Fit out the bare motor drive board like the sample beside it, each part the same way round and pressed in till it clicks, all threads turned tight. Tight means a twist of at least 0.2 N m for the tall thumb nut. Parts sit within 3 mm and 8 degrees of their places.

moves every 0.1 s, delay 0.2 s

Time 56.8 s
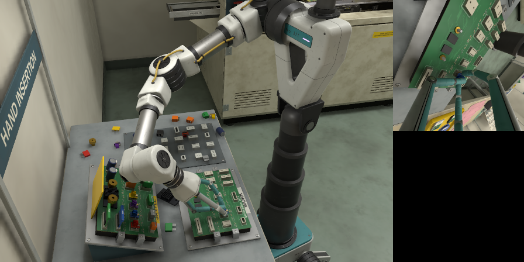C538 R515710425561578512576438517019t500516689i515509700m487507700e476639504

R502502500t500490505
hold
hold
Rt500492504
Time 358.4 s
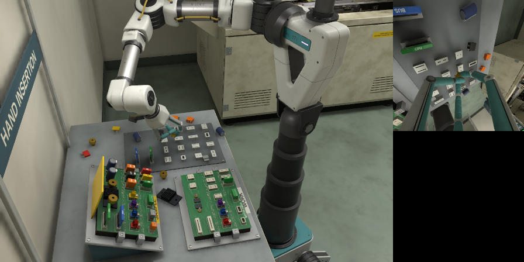C538 R477705508529584546546445570010t500513691i510505701m490505701e461607557

R537492427499527498500
R537492427500526497500e501513462
R538493427501526496500e502512459
R538493427501526495500
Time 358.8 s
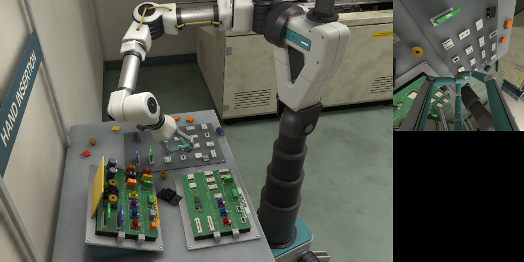C538 R490703484542584535564446555010t500513691i510505701m490505701e460611545

R537494427502526494500
R536494429503525494500
R532500437503522494500
R528508448503518495500
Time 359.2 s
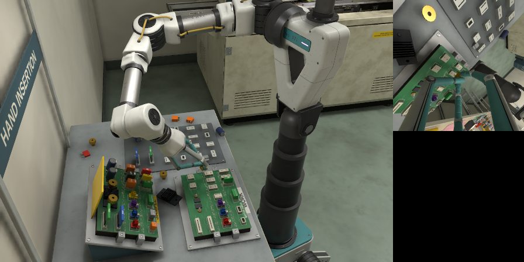C538 R502701460554581523574441534010t500513691i510505701m490505701e461615531

R518518466502512496500
R510524482
R504520493
R502512498
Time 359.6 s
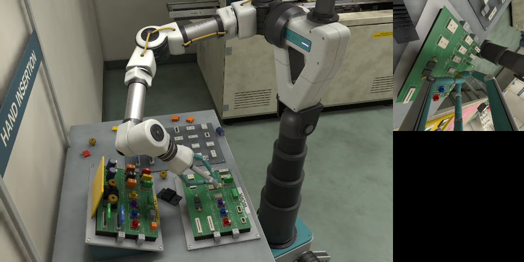C538 R511703444562577515575436517010t500513691i510505701m490505701e464622520

hold
R502501500499500501500
hold
hold
